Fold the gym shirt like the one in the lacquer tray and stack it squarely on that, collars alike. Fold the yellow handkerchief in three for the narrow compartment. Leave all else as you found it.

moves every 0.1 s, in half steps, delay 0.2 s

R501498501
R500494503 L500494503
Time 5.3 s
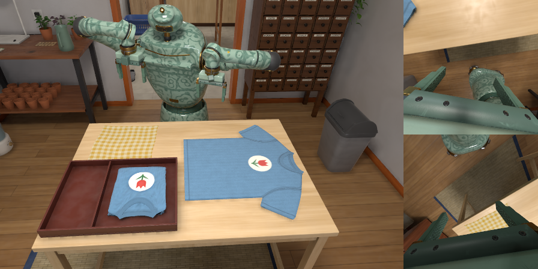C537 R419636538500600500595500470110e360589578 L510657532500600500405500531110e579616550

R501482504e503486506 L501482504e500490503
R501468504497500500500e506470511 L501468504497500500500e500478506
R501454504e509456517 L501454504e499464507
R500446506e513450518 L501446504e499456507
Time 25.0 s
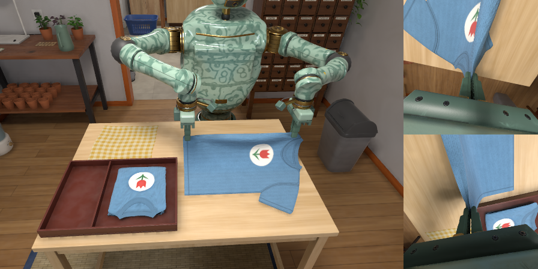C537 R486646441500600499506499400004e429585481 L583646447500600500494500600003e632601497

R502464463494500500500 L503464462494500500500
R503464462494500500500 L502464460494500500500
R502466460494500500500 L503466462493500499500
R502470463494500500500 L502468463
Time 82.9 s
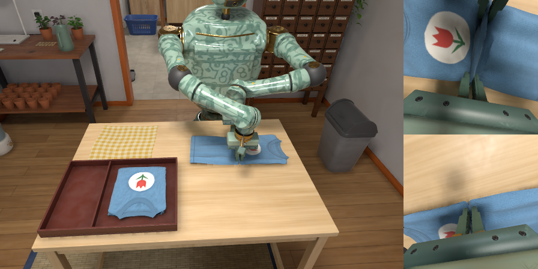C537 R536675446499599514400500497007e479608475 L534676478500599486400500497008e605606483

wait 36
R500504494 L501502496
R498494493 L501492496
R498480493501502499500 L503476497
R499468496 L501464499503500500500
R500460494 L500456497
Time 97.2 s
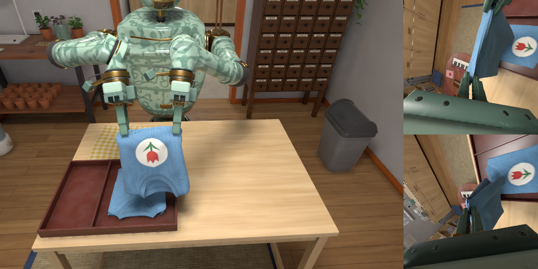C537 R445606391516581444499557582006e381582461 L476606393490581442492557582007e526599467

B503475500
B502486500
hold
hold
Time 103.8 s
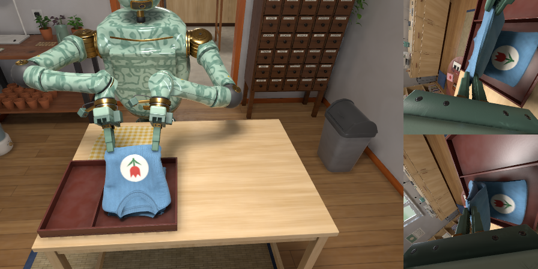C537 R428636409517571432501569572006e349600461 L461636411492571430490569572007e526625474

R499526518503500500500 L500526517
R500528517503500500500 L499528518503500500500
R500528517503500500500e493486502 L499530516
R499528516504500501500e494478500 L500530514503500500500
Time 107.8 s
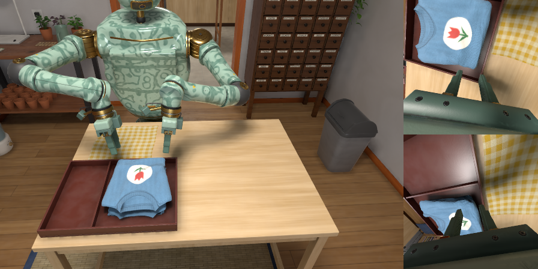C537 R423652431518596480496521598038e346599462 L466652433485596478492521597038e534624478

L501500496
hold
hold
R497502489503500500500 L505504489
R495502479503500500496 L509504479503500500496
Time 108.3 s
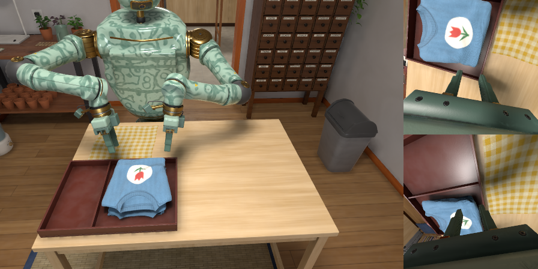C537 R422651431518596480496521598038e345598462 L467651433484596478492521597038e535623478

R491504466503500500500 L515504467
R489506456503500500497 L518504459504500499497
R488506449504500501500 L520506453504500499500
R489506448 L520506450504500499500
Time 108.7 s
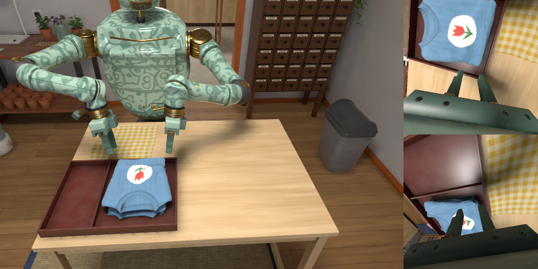C537 R421651427518597482496519598034e345598462 L469651430484596479492520598034e535623477

R490506446503500503500 L520508447504500499500
R490508446504500501500 L517506447504500499500
R493510444504500501500 L514508445
R495512442504500501500 L512510442504500499500
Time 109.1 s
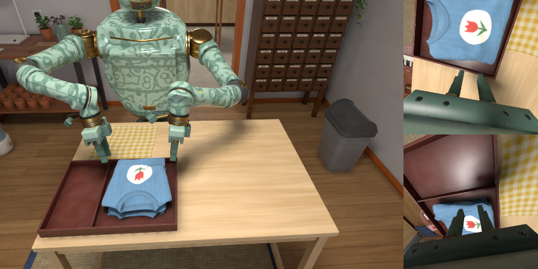C537 R419652417517597484496517599031e348598461 L473652421485597483493516598031e532622475

R496514438503500503500 L513516438504500499500
R497518436503500503500 L511518436504500499500
R499522438504500501500 L510522438
R500526442504500501500 L509524442501500499500
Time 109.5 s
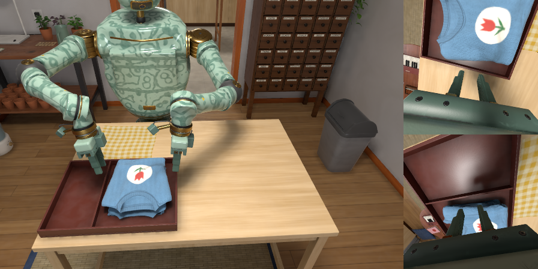C537 R417653406516598488495513599031e356598458 L476653409486598486493513599031e524620471

R501530453 L506528453501500499500
R501532467500500503500 L502532466
R501540479 L500540477
R501546484 L501546484
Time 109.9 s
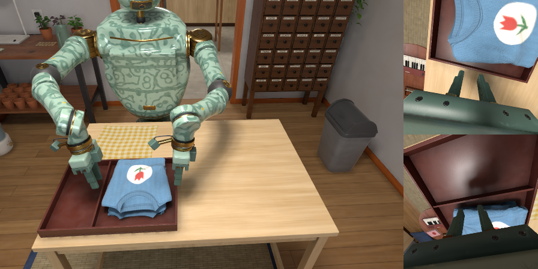C537 R417658395515598491495510599031e368601456 L478658399487598489494510599031e515617467

R503542489 L500544489
R504532490 L498534490
R503518491 L497518492
hold
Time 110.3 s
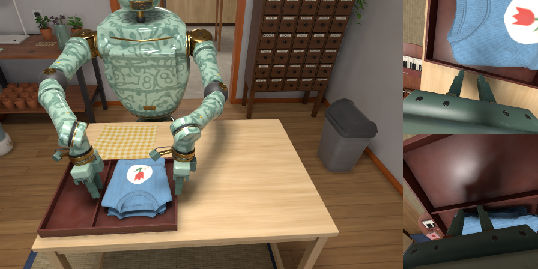C537 R417666393514599491495510599031e372605456 L478666397487598489494510599031e512620467

hold
hold
R503504491 L498506490
R505504491
R507504490 L493504490
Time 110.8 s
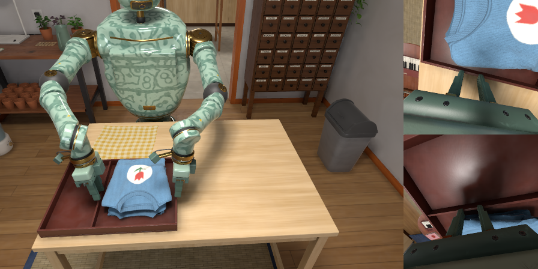C537 R417668393514598490495510599031e372606456 L478668397487598488494511599031e511621468

R510504490 L490504490
R511506491 L487504490
R511506491 L487506490503498500500
R511504491 L487506490
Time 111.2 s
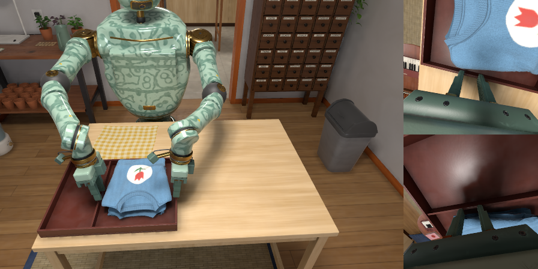C537 R418667393514598490495510599031e373606456 L476668397487598488494511599031e510620467

R511504491 L486506489
R500504492 L501506490
hold
R498504490
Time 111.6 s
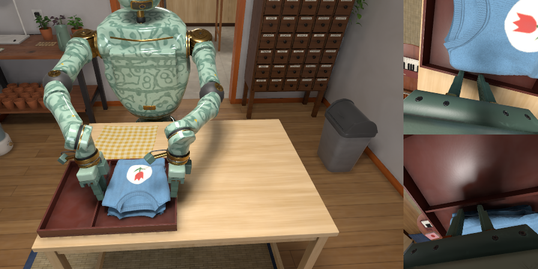C537 R420668393514599490495510599031e375606456 L474668397487599490493510599031e508620467

hold
hold
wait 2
L498504490497502500500
R504504490 L496504490
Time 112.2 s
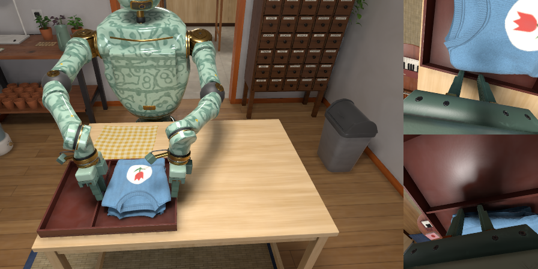C537 R419668393514598490495510599031e374606456 L475668397487599489493510599031e509620467

R508504491 L493504490
R511504491 L487504490
R511506491 L486504489
R511506491 L487504490
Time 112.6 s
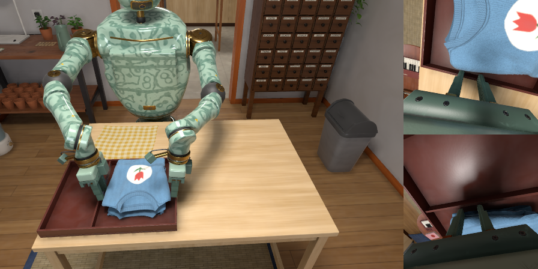C537 R420668393514598490495510599031e375606456 L475667397487598488494511599031e509620467

R511506491499500499497 L487504490
R514504491499500499496 L487506490500500500497
R513504493 L487508490500500500496
R514506491503500500503 L487508490
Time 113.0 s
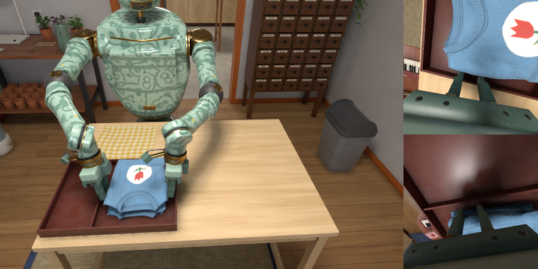C537 R422668394515598490495511599027e376607456 L472667397487598488494511599031e507620467

R513506490 L487508490501500501503
R514504491 L487506488
R514504491 L487504488
R514504491 L486504489
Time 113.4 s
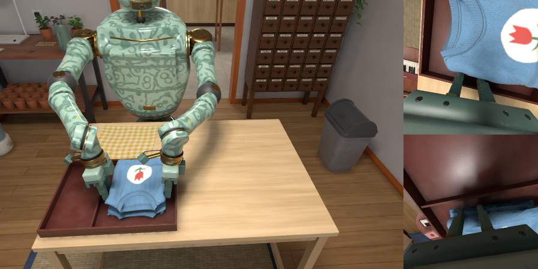C537 R425668394515598491495510599030e379607457 L469668397487598489494511599030e505620466

R514504491 L487504490
R513502490 L488504489
R510502490 L490504490
R507504490 L493506490
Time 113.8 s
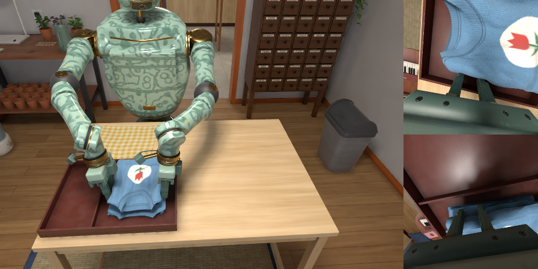C537 R427668394515598491495510599030e381607457 L467668396487598489494511599030e503619466

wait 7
L498504490
hold
hold
hold
R500504489 L503504491
R494504489 L508504491
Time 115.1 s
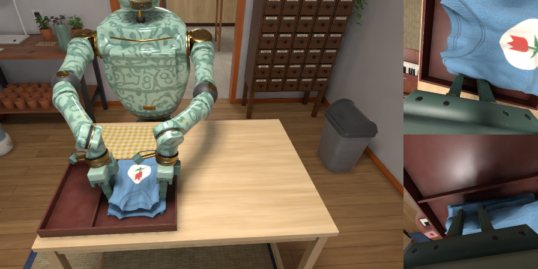C537 R428668394515598491495510599030e382607457 L466668396487598489494511599030e502619466

R486504489499498501500 L517504491
R480502489 L520502491500498500500
R477500489 L524500492
R477498489 L523498494
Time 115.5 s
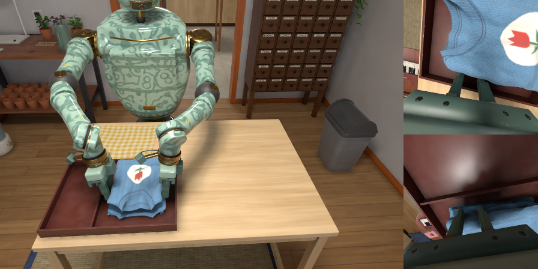C537 R425668394515598490494511599030e380607457 L469668396487598489494511599030e504620466

R479496493 L524494495
R477490495 L523490497
R479488496 L521488498
R480488495 L518490498
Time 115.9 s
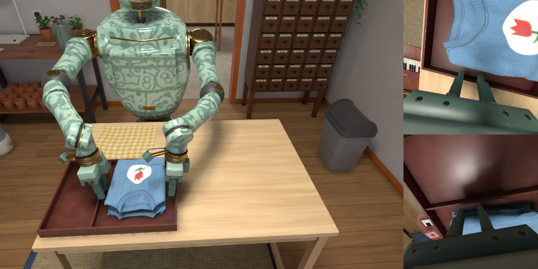C537 R420666394515598490494511599030e374606456 L474666397487598488493511599030e508620467

R480490498 L518490501
R482490502500500497500 L517490502499500501500
R480488503 L517488502497500503500
R483488503497500497500 L514490505
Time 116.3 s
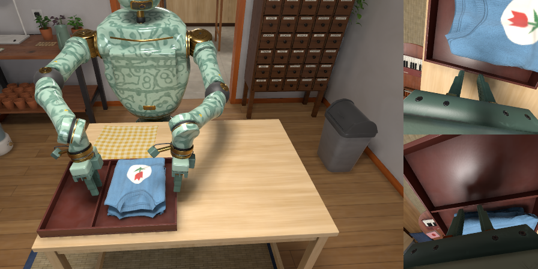C537 R416663395515598490494511599030e368604456 L478663399487598488493511599030e513620468

R485488505497500497500 L516490507497500503500
R485490505499500496500 L513490507
R487492502 L509492503499500504500
R492496500 L506496500
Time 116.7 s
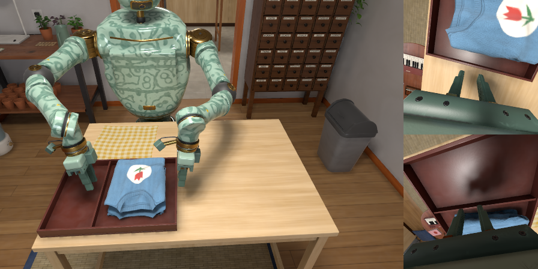C537 R412660397517598488495513599030e360602458 L481660401485598486493513599030e520621470

R497500497500500500500
hold
L500504494
hold
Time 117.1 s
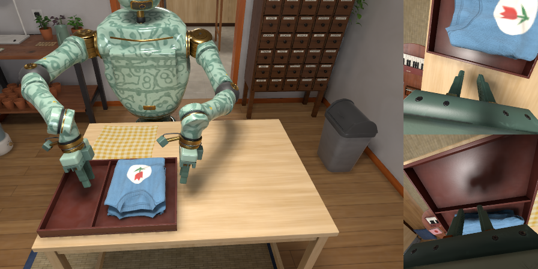C537 R410658398518598487495514599030e356602458 L482658403483598485492514599030e523621471

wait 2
R506500500501500499503 L493500499500500500503
R513494507504500499509 L485494505503502500509
R520488517506500497500 L473490510504502501500
R527486524507500498505 L464488518506500503505
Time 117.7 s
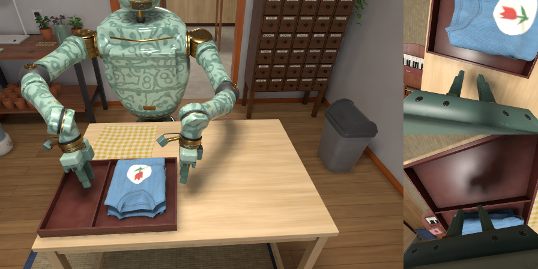C537 R410658398518598487495514599033e356602459 L482658403483598485492514599033e523622471

R532488528507500498500 L458490521507500501500
R537492530508500500503 L455492524509502503503
R536498529508500500500 L452498524507502501500
R536504529508498500500 L452504524507500501500
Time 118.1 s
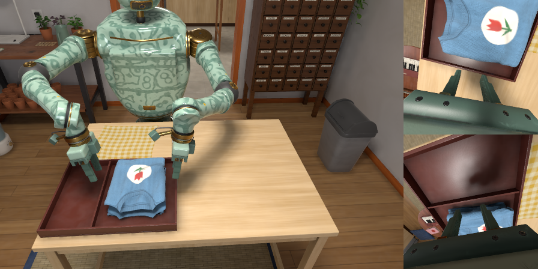C537 R416655404519598491495510599044e356600458 L475655408483598489493510599044e522620470

R535508530507498498500 L454508522507500501500
R537512530507500498503 L455512524507500501500
R537514528506500500500 L455516524507500501500
R536516526506498500500 L458518521504500501503
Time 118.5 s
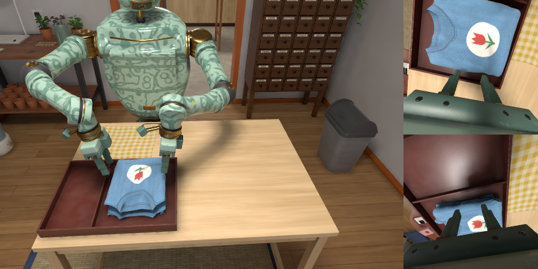C537 R423655411520598497494504600047e359600458 L465655414482598494494505600047e519620469

R526516519 L466518515504502501500
R519514512503500500500 L478514509
R510510504 L489510500
L496506496
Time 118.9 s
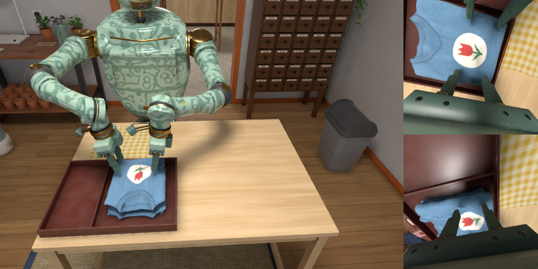C537 R430657418520598500494501600050e361601457 L457657419481598498494501600050e516622469

hold
hold
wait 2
R501504493
hold
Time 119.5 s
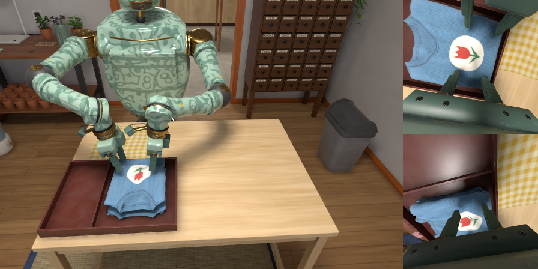C537 R431658419520598501494500600050e362602457 L455658420481598499495500600050e515622469

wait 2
R501504496 L500504494
R501506496 L500508494
R501510496 L500512494
R501514496501500501500 L498514493
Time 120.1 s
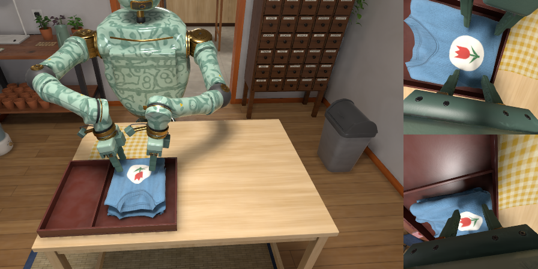C537 R431658418520598501494500600050e362602457 L455658420481598499495500600050e515622469

R501516496 L497514494
R501516496 L499514496500498500500
R501514499 L499516496
R501514499 L500516494
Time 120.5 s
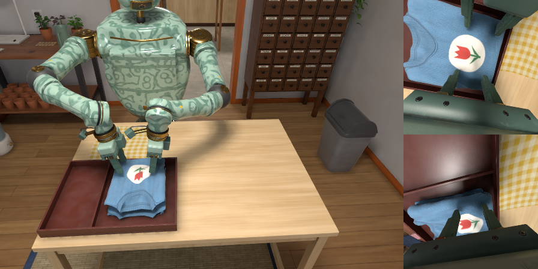C537 R431660418519598501494500600050e363603457 L455660420481598499494500600050e515623469

R501516496 L500516494
R500516494 L500514494
R501516496 L500516494
R501514496 L499516496
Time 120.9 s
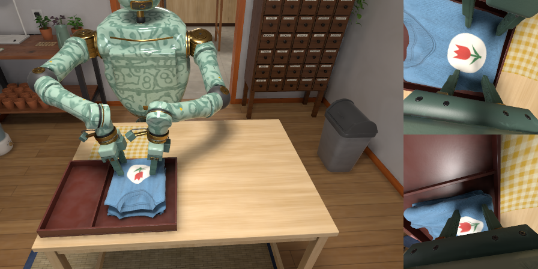C537 R431663419519598501494500600050e363604457 L455663420481598498494500600050e515625470

R501514496 L499516496
R501516496 L499514496
R501516496 L500516494
R501516496 L500516494
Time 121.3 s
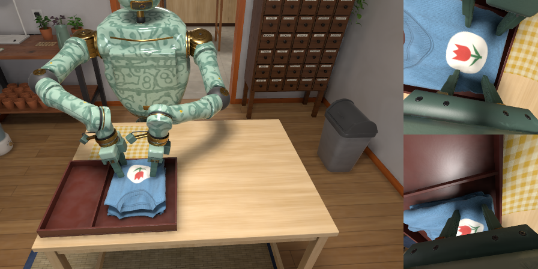C537 R431665419519598501494500600050e363606457 L455665420481598498494500600050e514626470

R501514496 L500514494
R501512496 L500512494
R501510496 L500512494
hold
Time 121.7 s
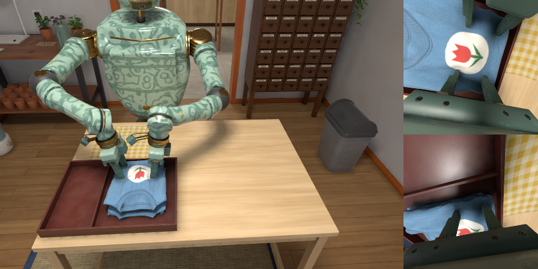C537 R431667419519598501494500600050e363607458 L455667420481598498494501600050e514627471

R500504494 L500506494
hold
R501506496
hold
hold
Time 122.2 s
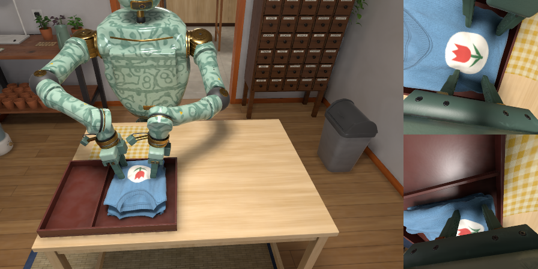C537 R431667419519598501494500600050e363607458 L455667420481598498494500600050e514627471

hold
R501490496501500501497 L500492494501500499497
R501474496501500501494 L500474494501500499504
R501456496501498504500 L499454496500500500508
R500448500499498507500 L497446500501500501497
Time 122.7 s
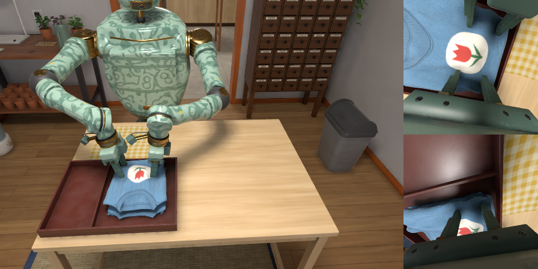C537 R431665419519598501494500600044e363606457 L456665420482598499494500600044e514626470

R493456510499500510500 L497456509
R483472523500502511500 L496472521
R468482539500502511500 L491484541500502500500
R457486556500500514496 L487486557500502497500
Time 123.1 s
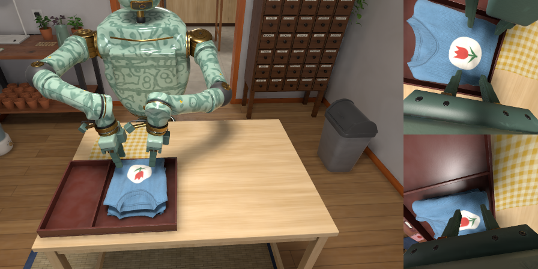C537 R430655421513599501494500600044e363599457 L455655422481598499494500600041e516620468

R448488569502500516500 L484490568
R443492573502502516500 L486494572501502499500
R445498572502502516500 L486498572
R449500567500500514500 L484500568e523492508
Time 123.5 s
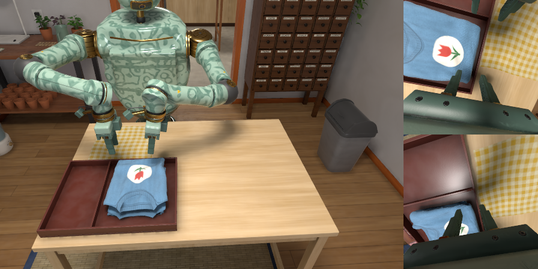C537 R420652434503600500495500600040e354594459 L453652435483598499495500600041e521618470

R455504565502500513500 L484504565e517494505
R457508562503502514500 L484510563e514494503
R459512563506502514500 L486514561e511494503
R460516562506500514500 L487516560e506496503
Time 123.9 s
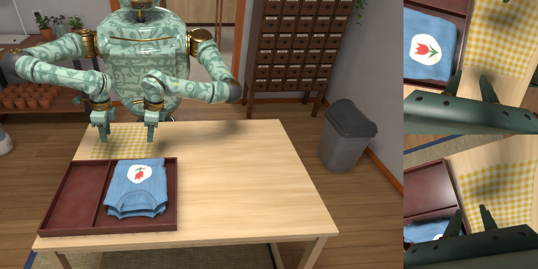C537 R409651449493600500496500600040e345591463 L450651451483599499495500600041e525618471

R460520562506500511500 L486520561e503500503
R460522562507500513500 L484524563500502500500e499502499
R462526563509500511500 L484526560e496504499
R466526556507502510500 L487528554e493506499
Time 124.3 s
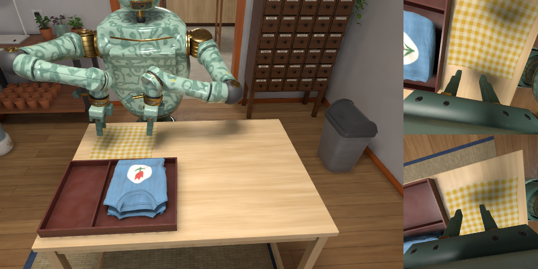C537 R401654462484599503496496600040e339591465 L447655464483598499495500600041e526620472

R474524544507502507500 L490524543e490504499
R484518529506500506500 L492518528
R492510511 L496510513
R497506503 L497506503
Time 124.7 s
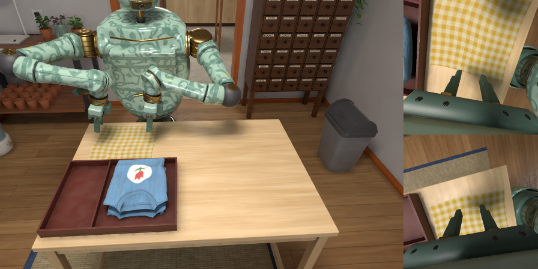C537 R394659474478597508497492600040e336593467 L445659475483599499496500600041e525623473

hold
hold
hold
hold
hold
